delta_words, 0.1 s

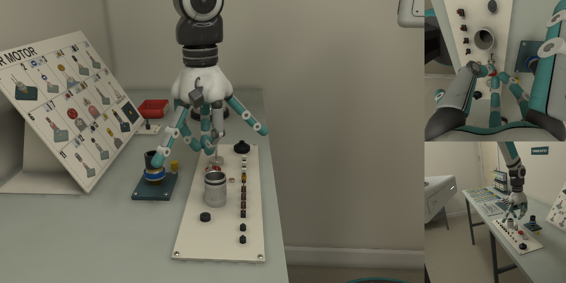R -23 267 615, 0 100 0, -54 0 84, 12, tips 0 -14 147, 112 -36 130, 8 12 147, -8 11 147, -111 -36 131. Camera 1212, -1 39 92, 100 3 0

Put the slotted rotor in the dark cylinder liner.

R right 8 down 4 near 1 cw 15 close 1t500500500i502499498m500500500r500500500l497499497
